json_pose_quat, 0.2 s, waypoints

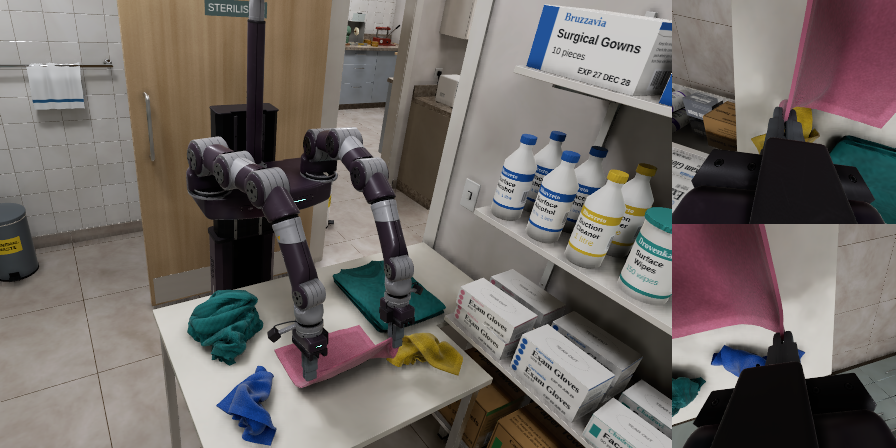R 616 -124 923, 20 -1 -98, 98 -1 20, 2. L 620 146 926, 20 0 -98, -98 1 -20, 7. Base. Camera 1309 -578 1815, -72 50 -48, 52 85 10
{"right": {"position": [0.616, -0.124, 0.923], "rotation": [0.075, 0.708, 0.699, 0.068], "gripper": 0.002}, "left": {"position": [0.620, 0.146, 0.926], "rotation": [0.072, -0.701, 0.706, -0.072], "gripper": 0.007}, "base": [0.000, 0.000, 0.000]}

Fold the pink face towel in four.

{"right": {"position": [0.602, -0.122, 0.922], "rotation": [0.089, 0.710, 0.695, 0.078], "gripper": 0.000}, "left": {"position": [0.606, 0.148, 0.925], "rotation": [0.086, -0.696, 0.708, -0.084], "gripper": 0.004}}
